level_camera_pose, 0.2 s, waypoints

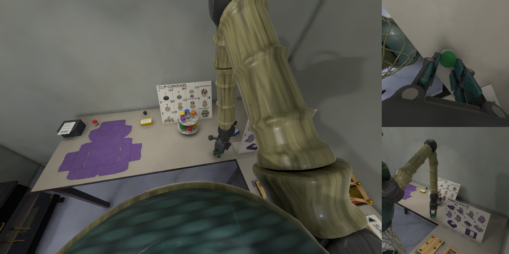R 181 737 415, 0 100 0, 62 0 78, 33. Base. Camera 780, 0 76 65, 100 0 0
R545684354500600500562500578033 B500500500

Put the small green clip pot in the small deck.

R545679354500600500562500578029
